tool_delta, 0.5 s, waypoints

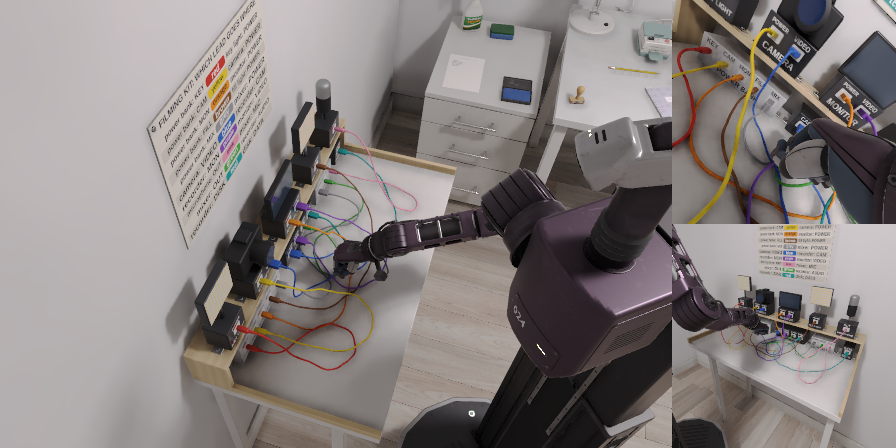R 12 1213 808, -15 99 -2, -94 -14 32, 0, tips 29 55 85, 17 35 54, 5 34 54, -8 31 50, -19 31 46. Base. Camera 2048, 0 78 62, 100 0 0

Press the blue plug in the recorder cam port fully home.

R494535542499502513500t499500500i500500500m500500500r500500500l500499501
